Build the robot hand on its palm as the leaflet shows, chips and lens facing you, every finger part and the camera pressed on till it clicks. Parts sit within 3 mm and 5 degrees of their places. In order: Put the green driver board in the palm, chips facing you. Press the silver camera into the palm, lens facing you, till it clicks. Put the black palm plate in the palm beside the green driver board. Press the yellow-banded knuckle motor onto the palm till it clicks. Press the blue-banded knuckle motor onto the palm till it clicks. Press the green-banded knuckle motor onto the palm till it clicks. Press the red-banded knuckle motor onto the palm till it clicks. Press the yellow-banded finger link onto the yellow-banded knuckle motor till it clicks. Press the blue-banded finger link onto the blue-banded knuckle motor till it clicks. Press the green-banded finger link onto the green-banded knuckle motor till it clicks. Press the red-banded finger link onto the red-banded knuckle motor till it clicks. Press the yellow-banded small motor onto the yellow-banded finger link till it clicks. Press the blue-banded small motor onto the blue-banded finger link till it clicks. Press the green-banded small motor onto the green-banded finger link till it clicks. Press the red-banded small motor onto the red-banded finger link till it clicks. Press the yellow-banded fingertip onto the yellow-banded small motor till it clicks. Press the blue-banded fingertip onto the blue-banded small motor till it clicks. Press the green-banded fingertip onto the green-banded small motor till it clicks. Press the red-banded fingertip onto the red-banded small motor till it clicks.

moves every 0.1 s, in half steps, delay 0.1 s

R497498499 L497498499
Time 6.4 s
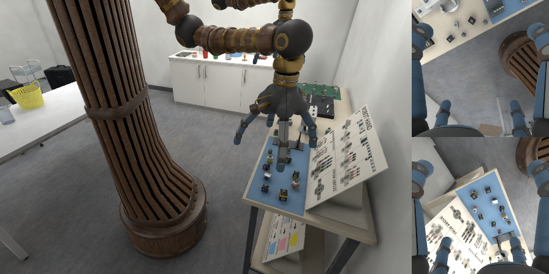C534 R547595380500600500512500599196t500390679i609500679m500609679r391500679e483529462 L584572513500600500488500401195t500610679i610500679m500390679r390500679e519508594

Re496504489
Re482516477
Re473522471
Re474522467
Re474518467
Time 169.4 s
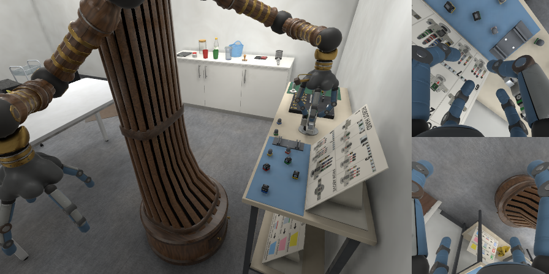C534 R395618340500600500543500590196t500390679i609500679m500609679r391500679e358563436 L608611450500599489411505546039t500529679i557500679m500471679r441500679e596538561

L454546422493502500500i488500500r512500500e494534436
L456550425493502500500i488500500r512500500e491536439
L458554429493504498500i488500500r512500500e487536440
L460560430493502498500i488500500r512500500e483538440
L464568437494502499500i493500500e478538444
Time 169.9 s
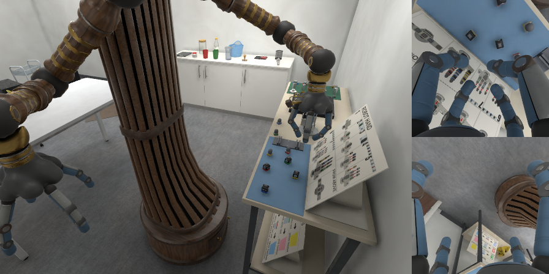C534 R395618339500600500543500590196t500390679i609500679m500609679r391500679e358563436 L596625427499599485413507548039t500529679i539500679m500471679r459500679e595547542

L469574446494502499500t500493497i493500496m500510496r508500496e477538450
L477572463494502499500t500499500i498500500m500500499r502500500e478534464
L486564478t500499499i497500499m500502499r503500499e479530479
L494546492t500495498i490500497m500507497r510500497e484522489
L498530501t500502501i499500501m500497502r502500501e490514497
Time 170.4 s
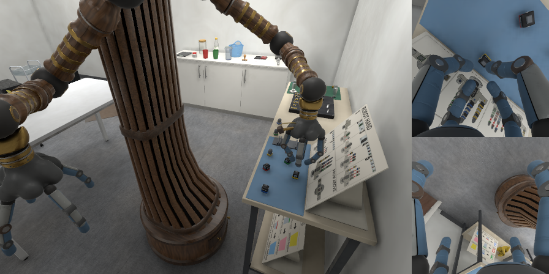C534 R395618339500600500543500590196t500390679i609500679m500609679r391500679e358563436 L589645413499598482413508549034t500527678i530500678m500474677r468500678e589556529

L500514503m500495502
hold
hold
L500512503t500497500i498500500m500503500r503500500
L499528506498502501500t500495500i495500500m500505500r505500500
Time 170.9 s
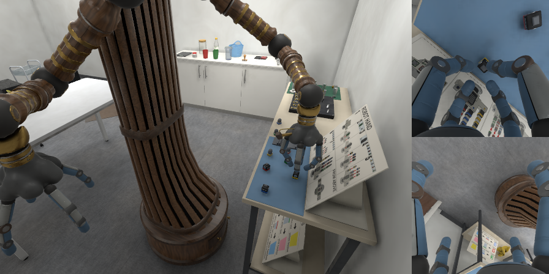C534 R395618339500600500543500590196t500390679i609500679m500609679r391500679e358563436 L588649413499598481413509549038t500529679i529500679m500471679r471500679e587558528

L498536504t500495500m500505500r505500500
L500538503497502500500t500495500i495500500m500505500r505500500
L500534503499502498500t500495500i495500500m500505500r505500500
L500524503t500495500i495500500m500505500r506500500e497504492
L498512501t500495500i495500500m500505500r506500500
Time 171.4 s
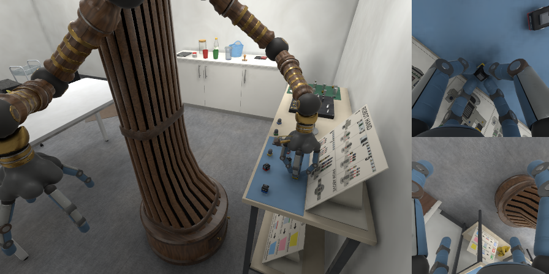C534 R395618339500600500543500590196t500390679i609500679m500609679r391500679e358563436 L589658413498598480414509550024t500521679i523500679m500478679r477500679e584562528

L498502501i497500500m500506500r501500500
L500502503t500495497i492500496m500508496r509501496
Lt500484490i476500485m500523485r524501485
Lt500475483i464500474m500536473r537500474
Lt500473481i461500471m500538470r539500470
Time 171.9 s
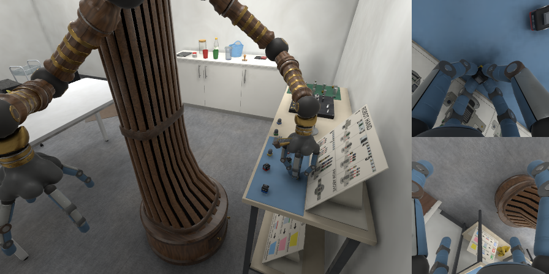C534 R395618339500600500543500590196t500390679i609500679m500609679r391500679e358563436 L589660413499598480414509550017t500518679i520500679m500481679r481500679e584562527

Li462500472m500538471
Lt500474482
L498498501t500479486i469500478m500531478r532501478
L498484501t500482489i473500482m500527482r528501482
L500462503
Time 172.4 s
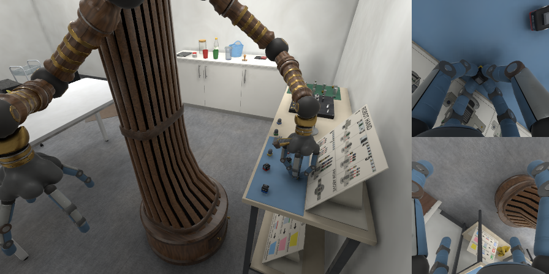C534 R395618339500600500543500590196t500390679i609500679m500609679r391500679e358563436 L588660413499598480414509550015t500517678i519500678m500482678r482499678e584562527

L503436508e519476516
L506418518t500480488i471500481m500529480r530500480e527466525
L520408540e528462547
L531408564500498503500t500478486i467500478m500533477r534501477e525462566
L540418580t500475483i464500474m500536473r537501473e519462581
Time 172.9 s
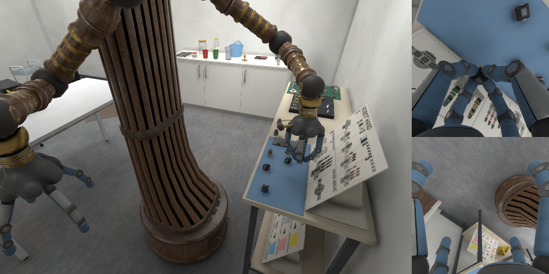C534 R395618339500600500543500590196t500390679i609500679m500609679r391500679e358563436 L592640419499598480414510550015t500517678i519500678m500482678r482499678e589556534

L545428589500498503500t500474482i462500472m500538471r538501471e512464586
L550436595e508464590
L550442600501498502500e503466590
L552448601501496502500e496466588
L552452601e491466587
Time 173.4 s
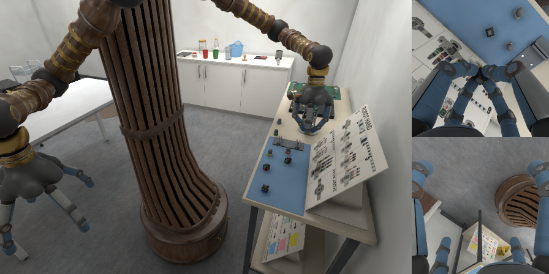C534 R395618340500600500543500590196t500390679i609500679m500609679r391500679e358563436 L603623441499598479413509548015t500517678i519500678m500482678r482500678e592546559

L554456605500498503500e485466586
L554460607e482468582
L554462607501498502500e478468577
L555466606501496502500e476470571
L555472606500496503500e474472568
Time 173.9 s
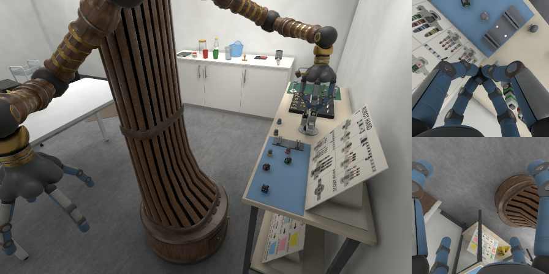C534 R395617340500600500543500590196t500390679i609500679m500609679r391500679e358563436 L620610473498598478412509546015t500517678i519500678m500482678r482500678e587537584

L554476607t500476484i465500475m500535474r536501474e471474565
L554478607501498502500i464500474m500536473r537501473e471476557
L554482607501496502500t500478486i468500478m499533477r533501477e470478550
L557492608t500475483i464500474m499536473r537501473e471482545
L557500608501498502500t500476484i465500475m500535474r536500474e473484541
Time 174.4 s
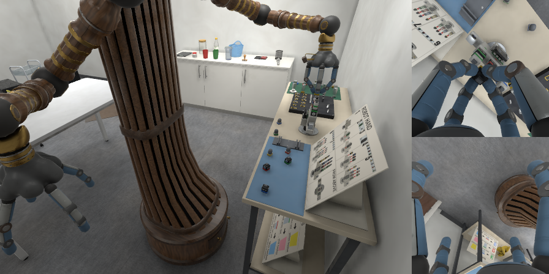C534 R395617340500600500543500590196t500390679i609500679m500609679r391500679e358563436 L635605502497597478410507543015t500517678i519500678m500482678r482500678e578531602

L553512606500496503500t500480488i471500481m500529480r530500480e476494531
L550524600t500478486i468500478m500533477r533501477e477504523
L539542578t500475483i464500474m499536473r537501473e484510512
L525552553502498499500t500474482i463500472m500538471r538501471
L511546524
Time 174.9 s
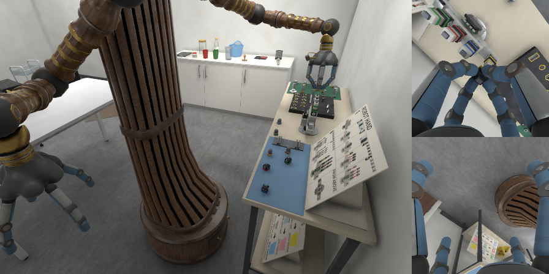C534 R395617340500600500543500590196t500390679i609500679m500609679r391500679e358563436 L649613528496597477409506542015t500517678i519500678m500482678r482500678e572530609

L502532506i463500473
L497514500
Lt500479487i469501480m500531478r532500478
Lt500482489i473501483m500527482r528500482
L497498500
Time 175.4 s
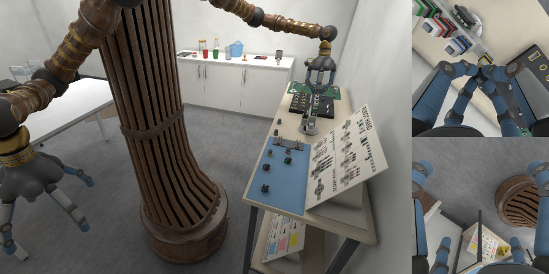C534 R395617340500600500543500590196t500390679i609500679m500609679r391500679e358563436 L650619530496597477409506541015t500517678i519500678m500482678r482499678e571534608

Li473500483
hold
L496498498
hold
L496498498
hold
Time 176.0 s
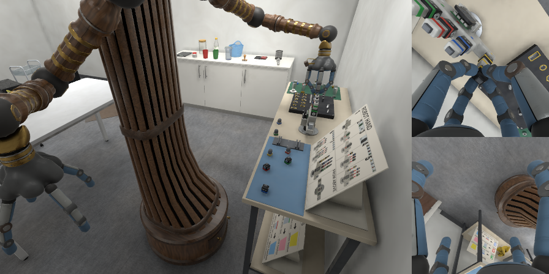C534 R395617340500600500543500590196t500390679i609500679m500609679r391500679e358563435 L650619530497597478409506541015t500517678i519500678m500482678r482499678e571534608

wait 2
L497504500
L497512500502500499500
L499516498
L499516498
L497516500
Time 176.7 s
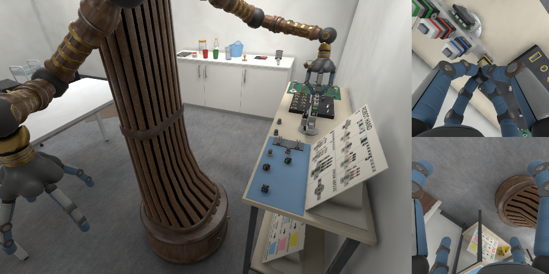C534 R395617340500600500543500590196t500390679i609500679m500609679r391500679e358563435 L650621530497598478409506541015t500517678i519500678m500482678r482499678e571535607

L496518501
L496518501m499528482r529501481e499504498
L496520501t500479487i469500480m499531478r532501478
L497520500500500500500t500477485i466501476m499535475r535501475
L497516500t500474482i462500472m499538472r538501472
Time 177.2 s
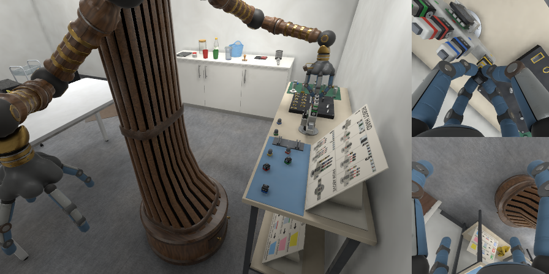C534 R395617340500600500543500590196t500390679i609500679m500609679r391500679e358563436 L650624530498598478409507541015t500517678i519500678m500482678r482499678e571536607

L497506500
L498494501
L498492501
hold
L496492501
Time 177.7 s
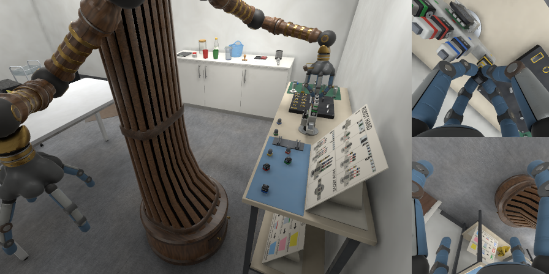C534 R395617340500600500543500590196t500390679i609500679m500609679r391500679e358563435 L650624529497598479409507541015t500517678i519500678m501482678r482499678e571536607

hold
Lt500480487i470500480m500530480r530501480
L497494500t500493496i489500494m500511494r511500494
Lt500501500i501500500m500499500r499500500
L496496501t500501500i501500500r499500500
Lt500501500i501500500m500499500r499500500
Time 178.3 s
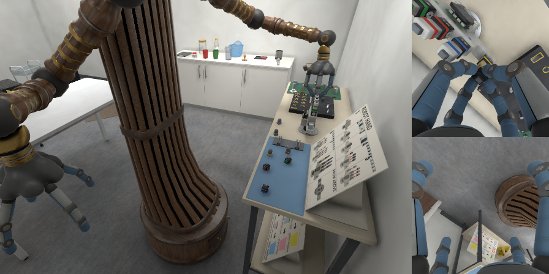C534 R395617340500600500543500590196t500390679i609500679m500609679r391500679e358563436 L650624530497598478409507541019t500518678i521500679m501480679r480499679e571536607

Lt500502499i501500499m500499499r498500499
Lt500504499i503500499m500497499r497500499
Lt500503500i503500499r497500500
L497490500t500504501i504500500m500496500r496501501
L499474498t500505501m500496501r495501501
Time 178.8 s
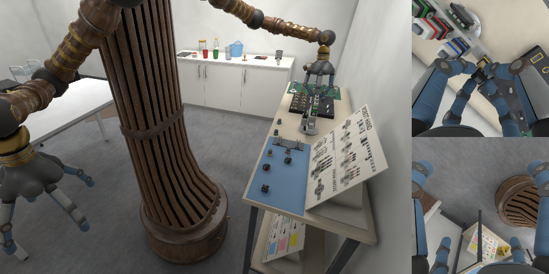C534 R395617340500600500543500590196t500390679i609500679m500609679r391500679e358563436 L650624530497598478409507541026t500522678i525500678m501476678r477499678e570536607

L493456490t500505501i503500501m499496501
L478442471502502499500e508472507
L461442449t500502500r498500500e512470503
L444456427504502499500e517482492
L432474411e521498479
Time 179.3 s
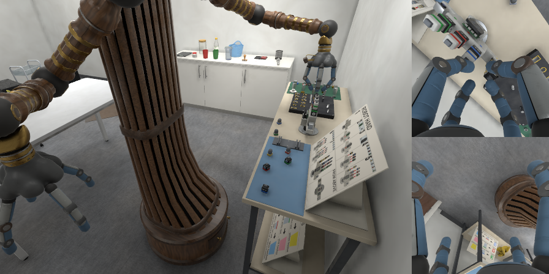C534 R395617340500600500543500590196t500390679i609500679m500609679r391500679e358563436 L644611522498598479409507542036t500528679i528500679m500472679r472500679e572531609

L429486403503502500500e524504472
L429494403504504499500e529508463
L428500404504504499500e532512456
L428506404503502500500e533516447
L428510404503502500500e534518442
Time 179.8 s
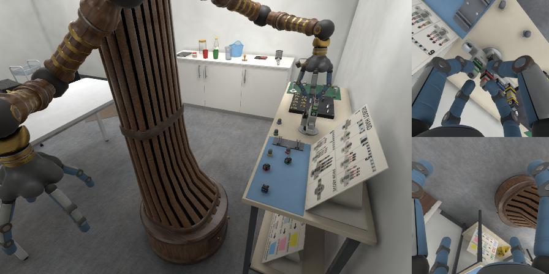C534 R395617340500600500543500590196t500390679i609500679m500609679r391500679e358563436 L625609495499599484411506544037t500528679i528500679m500472679r472500679e579532601

L429512406504502499500e535520433
L429516406504502499500e533524427
L430518405503504500500e532526420
L429520406503504500500e530526414
L430520408504502499500e527526409
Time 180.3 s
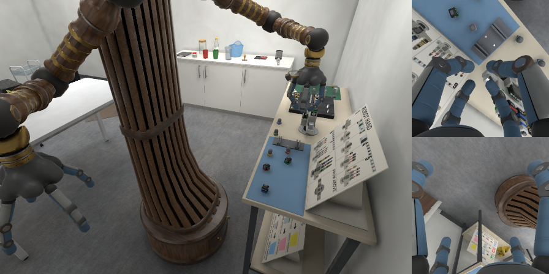C534 R395617340500600500543500590196t500390679i609500679m500609679r391500679e358563436 L607613471498599488411504546037t500528679i528500679m500472679r472500679e588537581

L430522408503502498500e522526406
L433526408503502498500e518526404
L431528409503502500500e511528396
L431528409503504500500e506526395
L431530409502504499500e500524394
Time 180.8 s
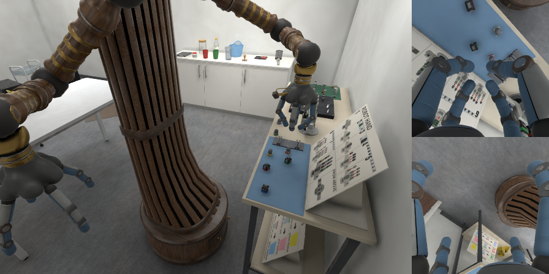C534 R395618340500600500543500590196t500390679i609500679m500609679r391500679e358563436 L587621443499600493412502548037t500528679i528500679m500472679r472500679e594545554

L432532411503502498500e493524392
L432534411503502498500e486524392
L434538412502502499500e479522393
L435540414502502499500e474520397
L435544414502502499500e467520397
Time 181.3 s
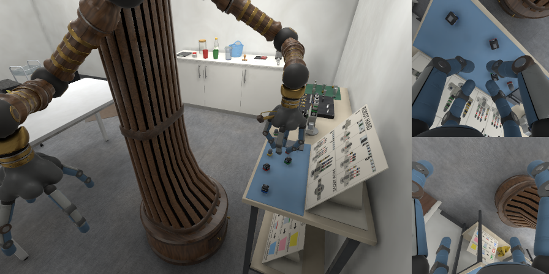C534 R395618339500600500543500590196t500390679i609500679m500609679r391500679e358563436 L568631417499600498414501550037t500528679i528500679m500472679r472500679e592551523

L439548416502502499500e461518399
L445552424e458518411
L455552441499502498500e460518430
L471546462499502498500e468514451
L487536482
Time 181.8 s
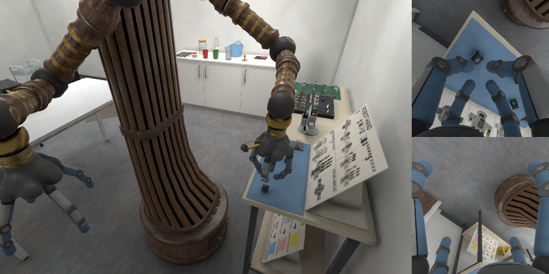C534 R395618339500600500543500590196t500390679i609500679m500609679r391500679e358563436 L553646397500600501414500552037t500528679i528500679m500472679r472500679e581556496

L496524495
hold
hold
hold
hold
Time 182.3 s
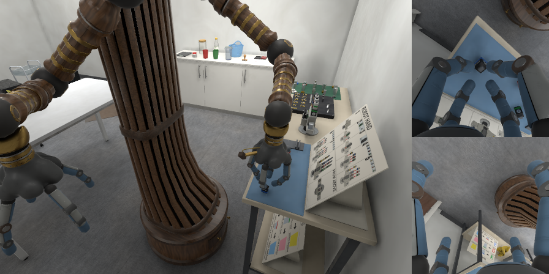C534 R395618340500600500543500590196t500390679i609500679m500609679r391500679e358563436 L552650395500600500415500552037t500528679i528500679m500472679r472500679e578558493

hold
hold
L500498507
hold
hold
hold
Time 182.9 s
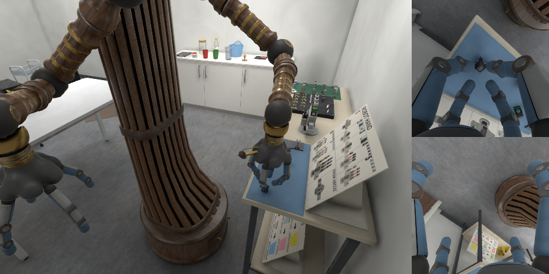C534 R395618339500600500543500590196t500390679i609500679m500609679r391500679e358563436 L552650395500600500414500552037t500528679i528500679m500472679r472500679e578558494

L498514501500502500500t500496500i495500500m500506500r505500500
L497528502
L498536504t500496500i494500499m500506499r505500500
L498536504t500496500i494500499m500506499r505500500
L500532503t500496500i495500500m500506500r505500500e491506494
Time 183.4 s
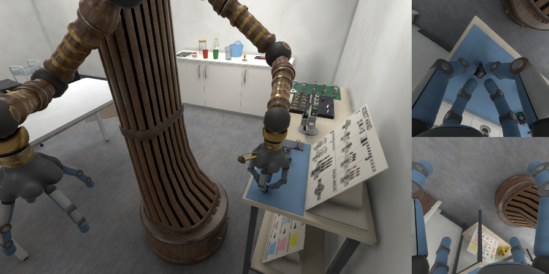C534 R395618339500600500543500590196t500390679i609500679m500609679r391500679e358563436 L552657396500600500415500553026t500524679i523500679m500478679r476500679e576560494

L498522501t500496500i496500500r505500500
L500512503t500501500i495500500m501500500r505500500
Lt500499499i498500499m500503498r502500499
Lt500489494i484500491m500518490r516500490
Lt500478487i470500479m500532479r530500479
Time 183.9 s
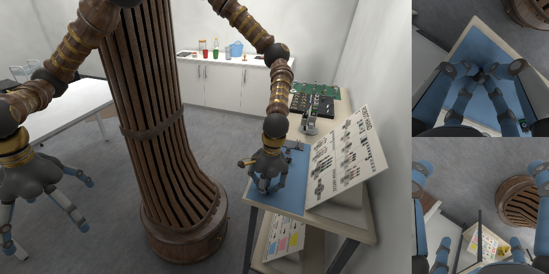C534 R395618339500600500543500590196t500390679i609500679m500609679r391500679e358563436 L552661396500600500415500553021t500522679i519500679m500481679r481500679e575561493

L500496503t500476485i467500476m500535476r534500476
L500480503t500477486r532500477
L502462506500502500500
L516446521500508500500i468500478
L531436541500514500500t500476485i466500476m500535475r534500476e544470542
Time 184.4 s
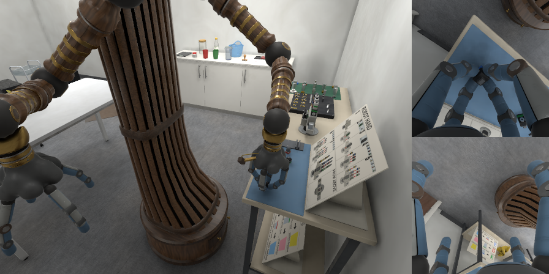C534 R395618339500600500543500590196t500390679i609500679m500609679r391500679e358563436 L552656396500600500416500554017t500520678i517500678m500483678r482500678e576560494

L547432562501520502500t500475484i465500474m500537473r535500474e553464560
L556434578501526502500t500474483i463500472m500538471r537500472e554462575
L560438583501528502500e550458580
L562444586503528500500e546456581
L565446586503530500500e542454581
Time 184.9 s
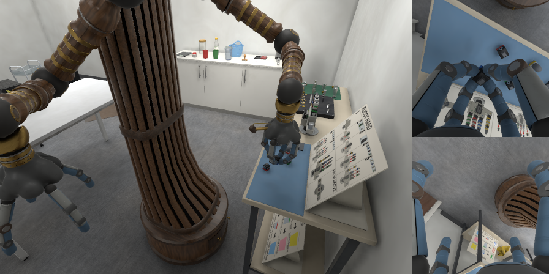C534 R395617340500600500543500590196t500390679i609500679m500609679r391500679e358563436 L567638415500600499430501571017t500520678i517500678m500483678r482500678e590551513

L565450586503530500500e537452582
L566452588501530502500e531450584
L565454589502530503500e527448585
L565454589503530500500e521446584
L568456589503532500500e515446586
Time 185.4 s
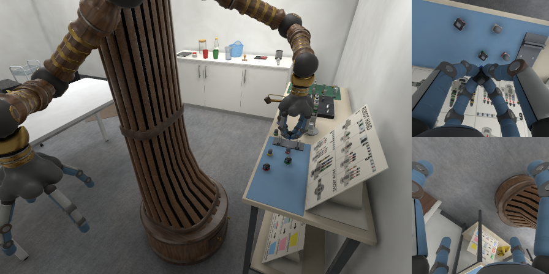C534 R395618340500600500543500590196t500390679i609500679m500609679r391500679e358563436 L585625438500600499453501588017t500520678i517500678m500483678r482500678e599538538

L568458589503532500500e510446586
L566460590501530502500e504446585
L566462590501530502500e498448584
L569462591503530500500e493452580
L569464591503530500500e490452576
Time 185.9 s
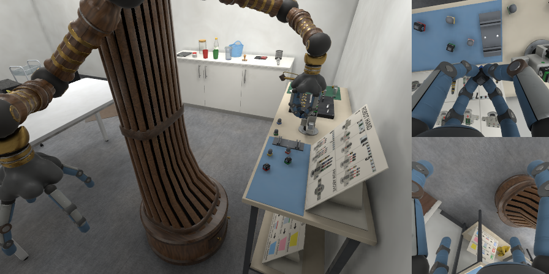C534 R395618340500600500543500590196t500390679i609500679m500609679r391500679e358563436 L604614463500600499482501598017t500520678i517500678m500483678r482500678e601523563

L568466589500530500500e486452574
L568468589500532500500e484452568
L566470590503532500500e481458562
L566472590502530499500e479462556
L568476589500530500500e477466555
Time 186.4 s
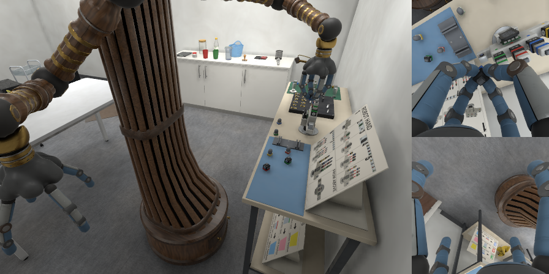C534 R395617340500600500543500590196t500390679i609500679m500609679r391500679e358563436 L623605487500600500512500599017t500520678i517500678m500483678r482500678e597511583

L569482591500532500500e476472551
L566488590502532499500e477482543
L558500579502526499500e481490532
L544514562500520500500e487498520
L527524535502512499500
